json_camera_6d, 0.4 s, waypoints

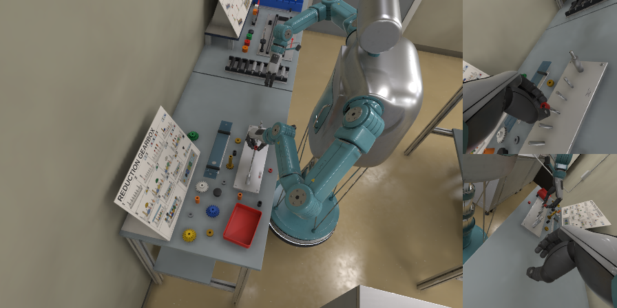R 190 -346 1510, -5 56 83, -40 75 -53, 34, tips 15 22 124, 21 72 126, 4 71 125. L 105 -32 1345, -5 56 82, 78 53 -32, 10, tips 14 -33 125, 21 -60 126, 4 -56 125. Base. Camera 1180, 5 -56 -82
{"right": {"position": [0.190, -0.346, 1.510], "rotation": [0.916, 0.357, -0.181, -0.396, 0.747, -0.533], "gripper": 0.034, "thumb": [0.015, 0.022, 0.124], "index": [0.021, 0.072, 0.126], "middle": [0.004, 0.071, 0.125]}, "left": {"position": [0.105, -0.032, 1.345], "rotation": [0.619, -0.632, 0.466, 0.784, 0.532, -0.320], "gripper": 0.010, "thumb": [0.014, -0.033, 0.125], "index": [0.021, -0.060, 0.126], "middle": [0.004, -0.056, 0.125]}, "base": [0.000, 0.000, 0.000]}

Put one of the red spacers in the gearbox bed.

{"right": {"position": [0.190, -0.346, 1.510], "rotation": [0.917, 0.356, -0.182, -0.396, 0.747, -0.533], "gripper": 0.034, "thumb": [0.015, 0.022, 0.124], "index": [0.021, 0.072, 0.126], "middle": [0.004, 0.071, 0.125]}, "left": {"position": [0.102, -0.029, 1.350], "rotation": [0.620, -0.643, 0.449, 0.784, 0.524, -0.332], "gripper": 0.000, "thumb": [0.015, -0.040, 0.123], "index": [0.021, -0.054, 0.124], "middle": [0.005, -0.054, 0.124]}, "base": [0.000, 0.000, 0.000]}
